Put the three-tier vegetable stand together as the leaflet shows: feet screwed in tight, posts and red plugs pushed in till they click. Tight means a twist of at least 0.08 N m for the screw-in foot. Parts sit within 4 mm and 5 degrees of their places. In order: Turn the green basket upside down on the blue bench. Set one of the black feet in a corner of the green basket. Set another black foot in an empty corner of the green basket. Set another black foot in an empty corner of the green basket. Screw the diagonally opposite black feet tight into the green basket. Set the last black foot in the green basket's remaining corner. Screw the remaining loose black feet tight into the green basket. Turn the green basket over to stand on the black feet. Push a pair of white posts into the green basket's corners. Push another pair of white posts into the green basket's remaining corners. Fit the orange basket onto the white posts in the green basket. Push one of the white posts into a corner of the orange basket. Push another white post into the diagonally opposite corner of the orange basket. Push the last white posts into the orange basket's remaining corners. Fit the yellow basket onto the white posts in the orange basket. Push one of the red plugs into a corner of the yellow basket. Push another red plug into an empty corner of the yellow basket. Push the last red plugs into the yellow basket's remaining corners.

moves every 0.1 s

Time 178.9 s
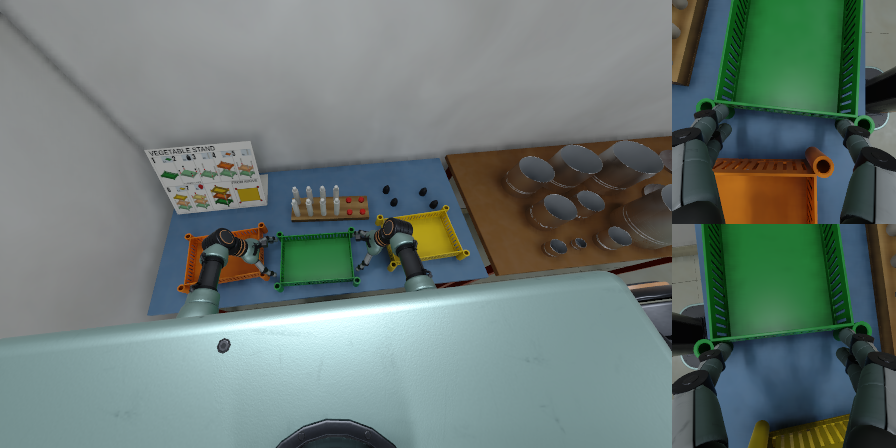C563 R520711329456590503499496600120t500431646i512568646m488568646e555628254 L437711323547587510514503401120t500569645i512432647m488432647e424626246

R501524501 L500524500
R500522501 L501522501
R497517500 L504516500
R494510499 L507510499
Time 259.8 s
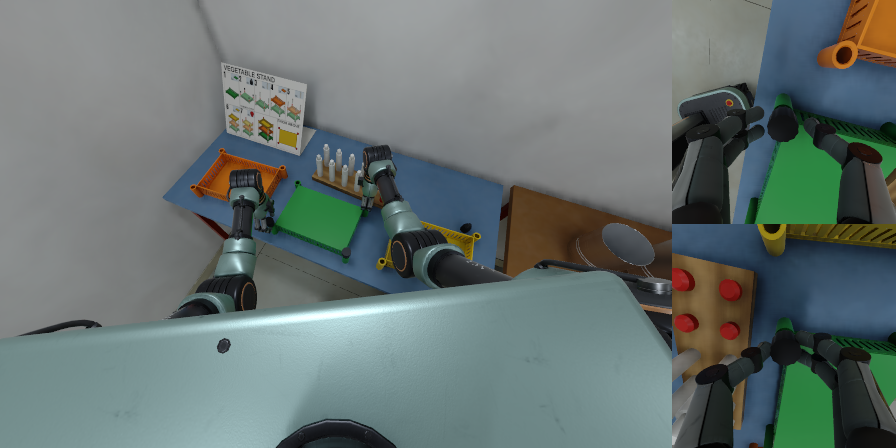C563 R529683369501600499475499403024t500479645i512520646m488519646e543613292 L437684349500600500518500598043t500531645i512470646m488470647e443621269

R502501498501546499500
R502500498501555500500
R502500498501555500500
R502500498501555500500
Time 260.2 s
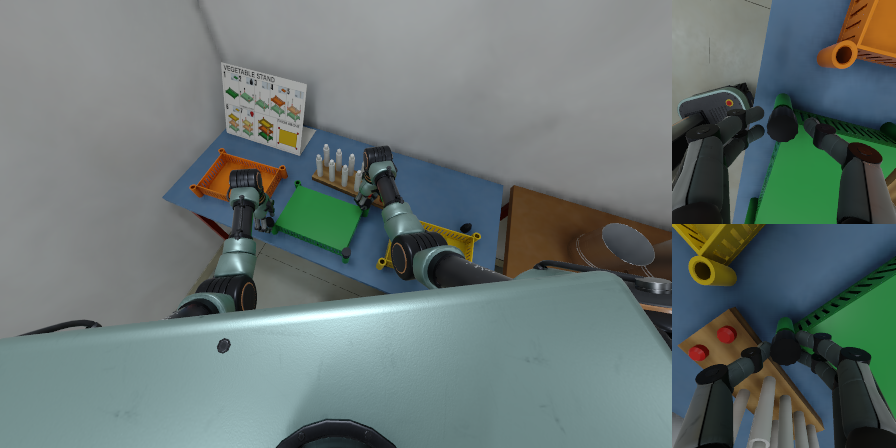C563 R529683369501600500412501452024t500479645i512520646m488519646e543614291 L437684349500600500518500598043t500531645i512470646m488470647e443621269

R501500498501554500500
R501500498500554500500
R501500498500554500500
R500500498500555500500
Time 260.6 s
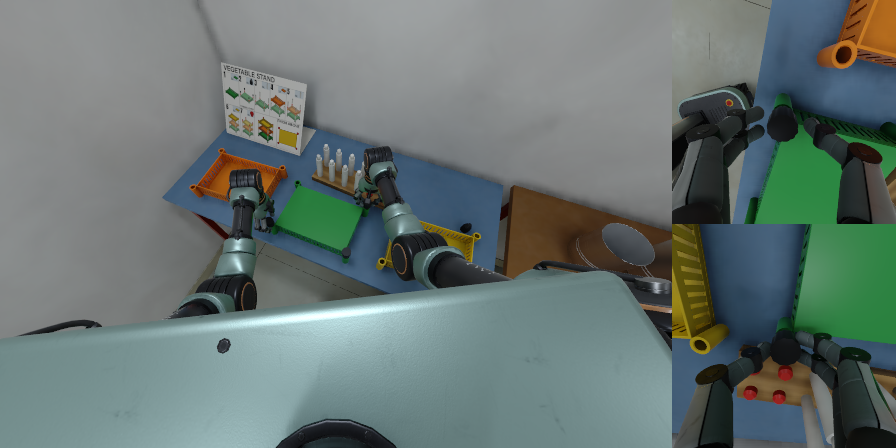C563 R529683369501600500405501532024t500479645i512520646m488519646e543614291 L437684349500600500518500598043t500531645i512470646m488470647e443621269

R500500498500554500500
R500500498500554500500
R500500498500555500500i500492498m500493498
R499500498501555500500
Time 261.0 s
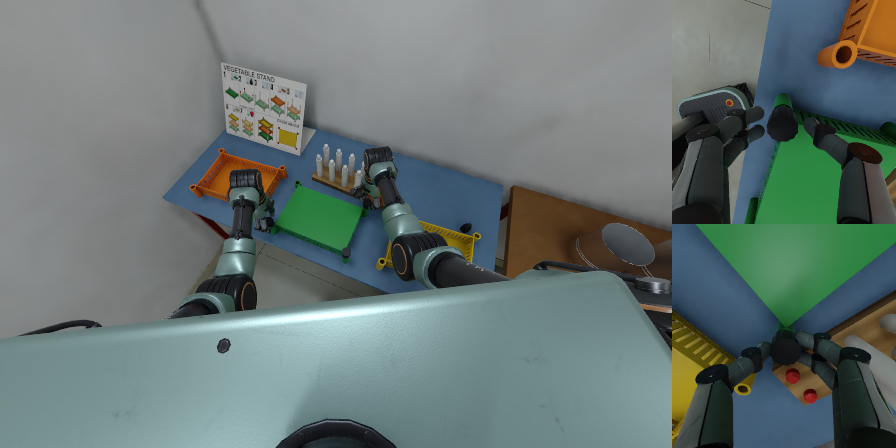C563 R529683368500600499450501586024t500479645i512520646m488519646e543614291 L437684349500600500518500598043t500531645i512470646m488470647e443621269

R499500499501551500500t500507498i500494499m500495499
R499500499500532500500t500503499i500498499m500498499
Rt500499500i500501500m500501500
Rt500498500i500502500m500502500
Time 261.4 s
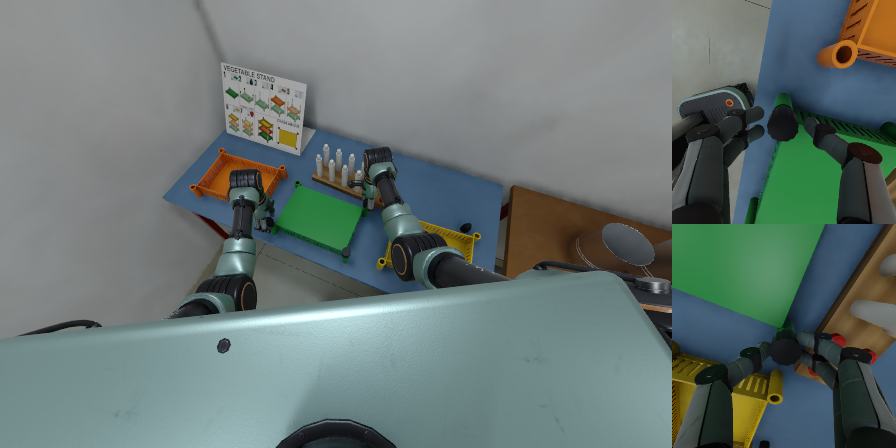C563 R529684368500600499496501600026t500478645i512522646m488520646e543614291 L437684349500600500518500598043t500531645i512470646m488470647e443621269

Rt500497500i500503500m500503500
Rt500496500i500504500m500504500
Rt500495500i500504500m500506500
Rt500497500
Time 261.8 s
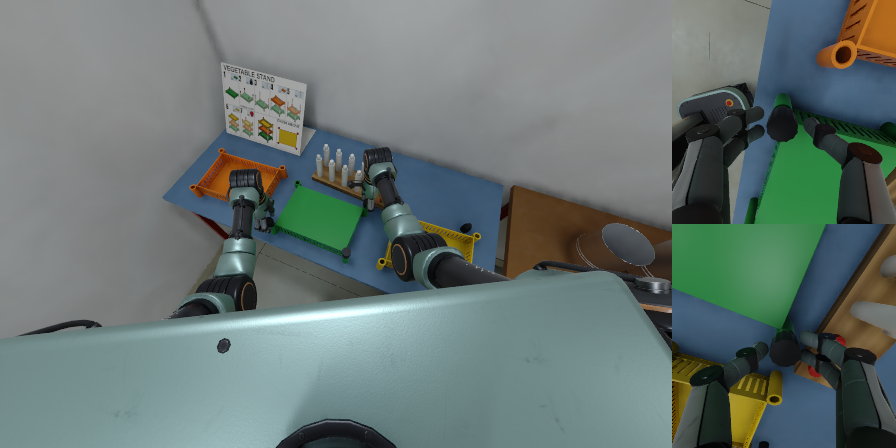C563 R529684368500600499496501600035t500473645i512526646m488525647e543614291 L437683349500600500518500598043t500531645i512470646m488470647e443621269

Rm500503500
Ri500501500m500501500
R500499499500497500500
R501498499500480500500
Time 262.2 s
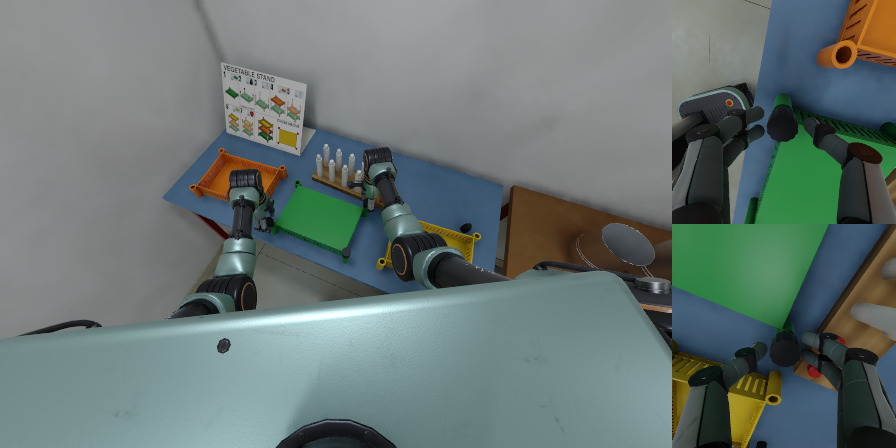C563 R529684368500600499490501599037t500473645i512527647m488527647e543614291 L437684349500600500518500598043t500531645i512470646m488470647e443621269

R501497499500461500500
R501498499500452500500
R501499500500450500500
R501499500500449500500
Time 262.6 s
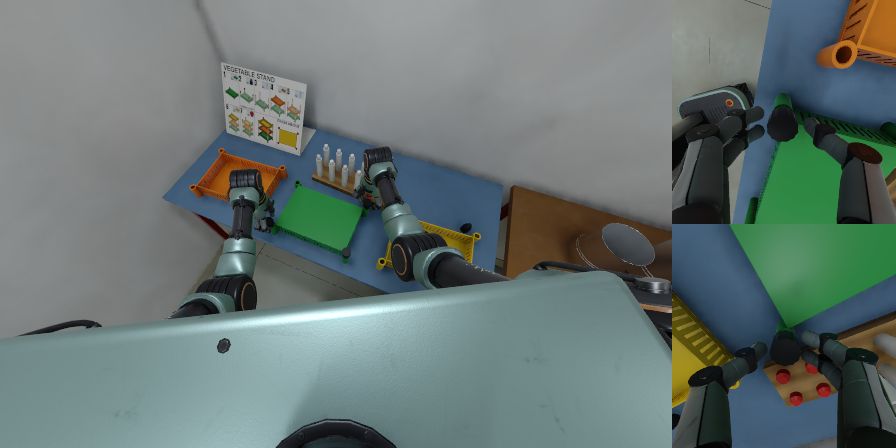C563 R529683368501600500427501568037t500473645i512527647m488527647e543614291 L437684349500600500518500598043t500531645i512470646m488470647e443621269

R501498500500450500500
R501499499500451500500
R500499499500451500500
R500499500500450500500
